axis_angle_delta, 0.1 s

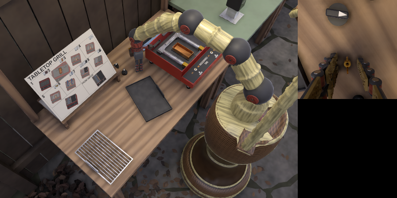R 721 -105 821, 0 0 -100, 69 -72 0, 39. Base. Camera 184 794 2218, 23 -44 -87, -89 -45 0

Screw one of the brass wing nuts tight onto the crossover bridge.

position: -0.1 0.0 -0.1; rotation: -0.48 0.82 0.31 0.1; gripper: 0.0
base: 0.0 0.0 0.0
